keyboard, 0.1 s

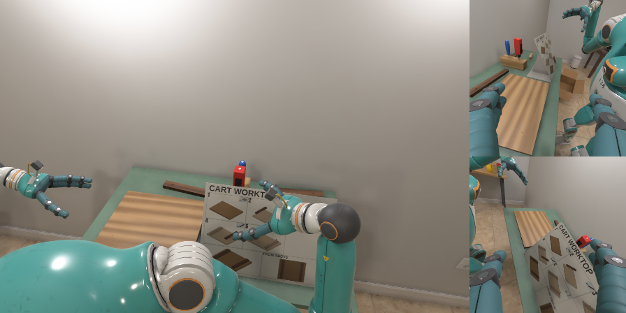R 63 515 476, -59 54 61, 48 -37 79, 126, tips 0 -75 146, 12 74 147, -12 74 147. L -455 616 605, 93 36 -3, 1 -12 -99, 126, tips 0 75 145, 12 -74 147, -12 -74 147. Base. Camera 886, 2 60 80, 100 -3 0

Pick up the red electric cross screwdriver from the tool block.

R> w1 L> d1 f2
